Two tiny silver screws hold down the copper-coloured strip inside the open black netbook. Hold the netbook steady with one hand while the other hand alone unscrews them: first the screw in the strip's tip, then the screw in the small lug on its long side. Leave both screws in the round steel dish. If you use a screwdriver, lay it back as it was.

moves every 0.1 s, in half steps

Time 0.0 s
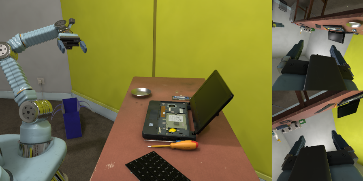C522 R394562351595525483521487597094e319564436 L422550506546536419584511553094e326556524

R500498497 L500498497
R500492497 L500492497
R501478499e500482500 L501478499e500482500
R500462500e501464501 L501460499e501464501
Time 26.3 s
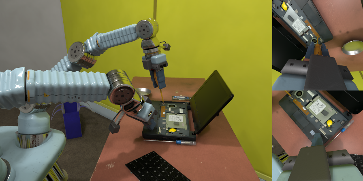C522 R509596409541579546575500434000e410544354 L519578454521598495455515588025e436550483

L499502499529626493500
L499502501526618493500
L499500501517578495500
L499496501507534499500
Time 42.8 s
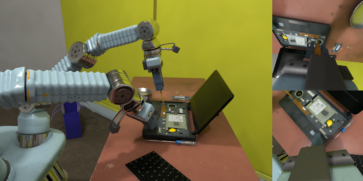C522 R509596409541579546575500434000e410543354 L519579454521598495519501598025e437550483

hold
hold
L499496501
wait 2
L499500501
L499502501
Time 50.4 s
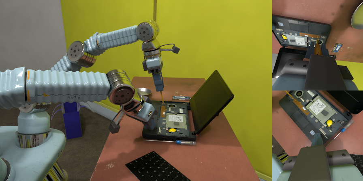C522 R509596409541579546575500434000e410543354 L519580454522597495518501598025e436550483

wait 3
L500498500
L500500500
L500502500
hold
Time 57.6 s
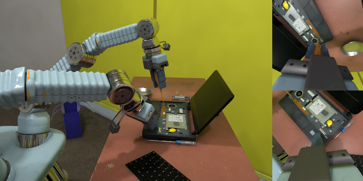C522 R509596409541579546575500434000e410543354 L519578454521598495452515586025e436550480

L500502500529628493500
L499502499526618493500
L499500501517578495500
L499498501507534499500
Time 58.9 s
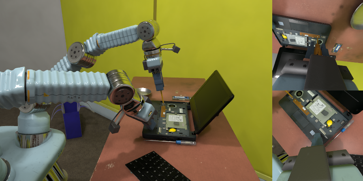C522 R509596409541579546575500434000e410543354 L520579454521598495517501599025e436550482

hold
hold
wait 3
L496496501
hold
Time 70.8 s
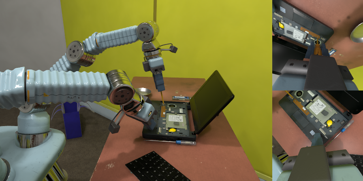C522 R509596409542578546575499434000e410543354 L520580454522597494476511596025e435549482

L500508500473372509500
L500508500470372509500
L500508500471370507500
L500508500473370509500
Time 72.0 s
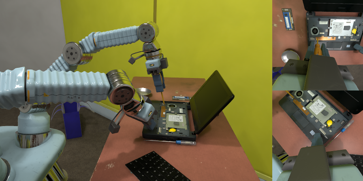C522 R509596409541579546575500434000e410543354 L520581454523597495480499402025e433547477

L496504498470372509500
L497502500470372509500
L497502500471372510500
L497502500471372510500
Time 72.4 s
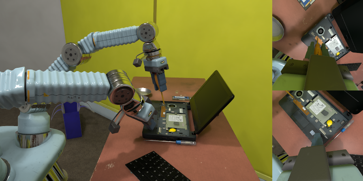C522 R509596409541579546575500434000e410543354 L520581454522597495561482423025e432547476

L496504498470370509500
L496504498471370507500
L497504500470370509500
L497502500470372509500
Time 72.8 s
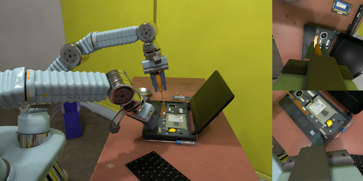C522 R509596409541579546575500434000e410543354 L520581454523597495597477491025e432547473

L497504500470372509500
L496504498471370510500
L497504497473378509500
L496504498481420506500
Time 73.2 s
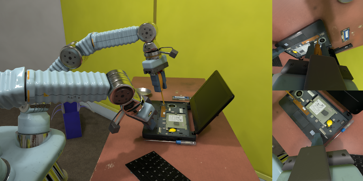C522 R509596409541579546575500434000e410543354 L520581454523597495569487571025e431547471

L497502500490466504500
L496496498
L494488500501506501500
L493484498510548499500
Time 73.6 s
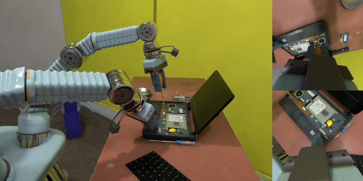C522 R509596409541579546575500434000e410543354 L520580454522597495561490579025e432547471

L494484500521594497500
L497490503527620494500
L496490501529626493500
L496490501529628493500
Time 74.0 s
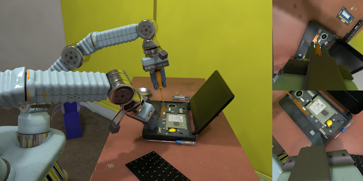C522 R509596409541579546575500434000e410543354 L519578454522597495597478508025e433548472

L496492501529628493500
L499494501527626494500
L499496501529626493500
L499498501529626493500
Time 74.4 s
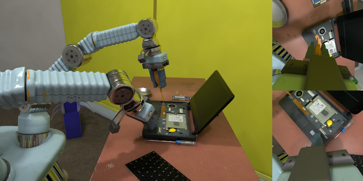C522 R509596409541579546575500434000e410543354 L519577454522597495567481428025e433548474

L497498500529628493500
L497496500529628493500
L499496501529628493500
L499496501529628493500
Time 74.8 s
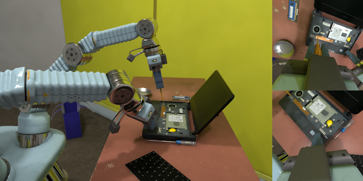C522 R509596409541579546575500434000e410543354 L519577454522597495486498401025e433548476

L499498501530628494500
L497498500529628493500
L497498500529628493500
L497498500529628493500
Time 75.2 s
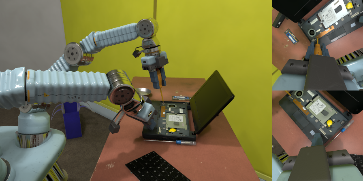C522 R509596409541579546575500434000e410543354 L519577454522597494416516449025e434548478

L499498501529628493500
L499498501529628493500
L497496500529626493500
L499498501529628493500
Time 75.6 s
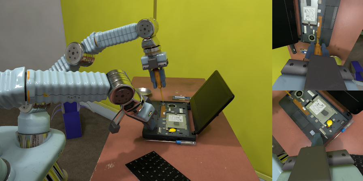C522 R509596409541579546575500434000e410543354 L519577454522597495409522534025e435549479

L499500501529628493500
L499500501529628493500
L499500499529628493500
L500500500529628493500
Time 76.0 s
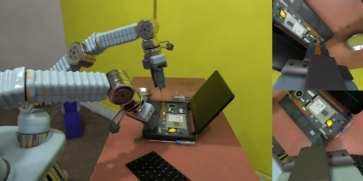C522 R509596409541579546575500434000e410543354 L519578454521598495470512595025e436550480

L500502500526620493500
L499500501517580495500
hold
L497496500501506499500
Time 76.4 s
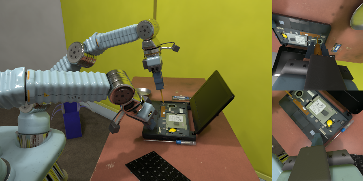C522 R509596409541579546575500434000e410543354 L519578454522597495515502599025e436550481

hold
hold
L499498501
L499500501
L499502501
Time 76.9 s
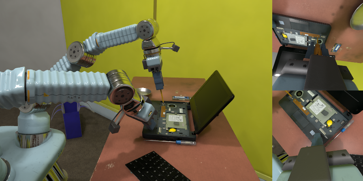C522 R509596409541579546575500434000e410543354 L519578454522597495516502599025e436549482

L497504500
L497504500
L500504500
hold
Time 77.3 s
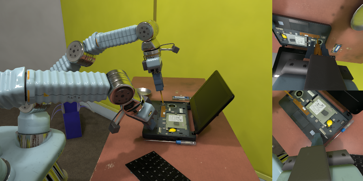C522 R509596409541579546575500434000e410543354 L519580454522597495516502599025e435549482

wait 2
L497496500
hold
L497500500
L499502501
L499502501
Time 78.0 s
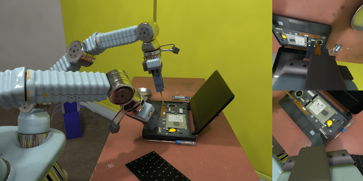C522 R509596409541579546575500434000e410543354 L519580454522597495516502599025e435549483

hold
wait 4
L497500500
hold
hold
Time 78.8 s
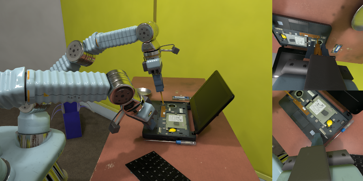C522 R509596409541579546575499434000e410543354 L519580454522597495515502599025e435549483

L500502500
L500504500499492501500
L500504500490452504500
L500506500479408506500
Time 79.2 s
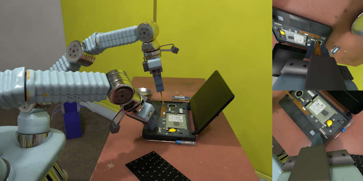C522 R509596409541578546575499434000e410543354 L519580454522597495496506600025e435549482

L500506500471380507500
L500506500471372507500
L500506500473372509500
L500506500471372507500
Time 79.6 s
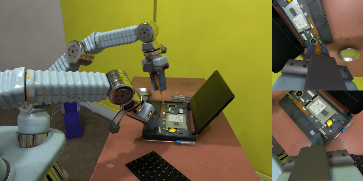C522 R509596409542578546575499434000e410543354 L519580454522597495423521560025e434548481

L500506500471372507500e498500483
L500506500470370509500
L501506499471372507500
L500506500471370507500
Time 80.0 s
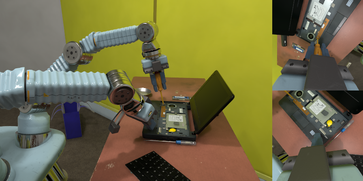C522 R509596409541578546575499434000e410544354 L519580454522597495405520475025e433547479

L500506500471372507500
L501506501470372509500
L503506500470370509500
L503506500471370507500
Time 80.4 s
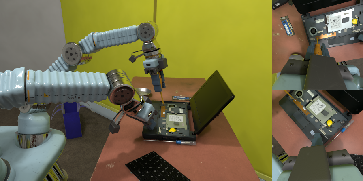C522 R509596409541578546575499434000e410544354 L519580454522597494459504409025e433547477

L500506500471372507500
L501506501471372507500
L501506501471370507500
L503506500473370509500
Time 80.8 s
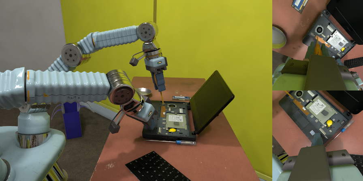C522 R509596409541578546575499434000e410544354 L519580454522597494533487406025e432547475

L500506500474372507500
L501506501471372507500
L501506501471370507500
L501506501471370507500
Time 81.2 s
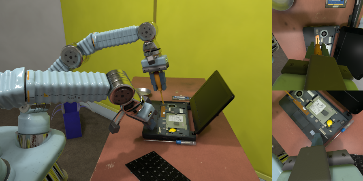C522 R509596409541578546575500434000e410544354 L520580454522597494595478478025e432548473

L500506500473370506500
L500506500471370507500
L501506501471370507500
L501506501474380507500
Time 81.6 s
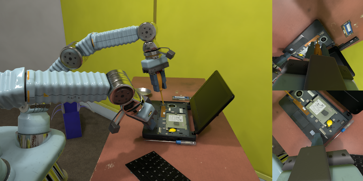C522 R509596409541578546575499434000e410544354 L520580454522597494577486562025e432547471

L500506500483420505500
L500506500494462503500
L499500501499490501500
L497492503501506501500
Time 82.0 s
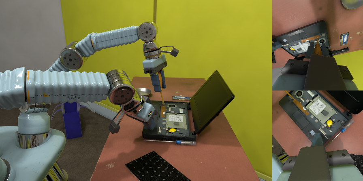C522 R509596409541578546575500434000e410544354 L520580454522597495559491580025e432548470

L497488503510548499500
L496486501521594494500
L496488501527620491500
L496488501529626493500
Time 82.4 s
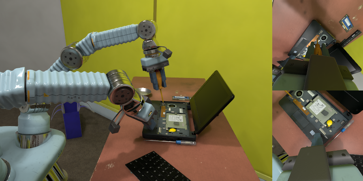C522 R509596409541579546575500434000e410544354 L519578454522597495594480529025e432548471

L496490501529628493500
L496492501529628493500
L499494501529628493500
L499498501530628494500
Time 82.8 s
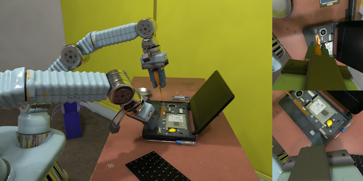C522 R509596409541579546575500434000e410544354 L519577454522597495580479443025e432547473

L499498501528626496500
L497496500527626494500
L497498500529628493500
L497498500529628493500
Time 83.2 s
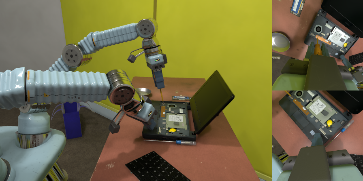C522 R509596409541579546575500434000e410544354 L519577454522597495518491402025e433548475

L497498500529628493500
L499498501529626493500
L497498500529628493500
L497496500529628493500
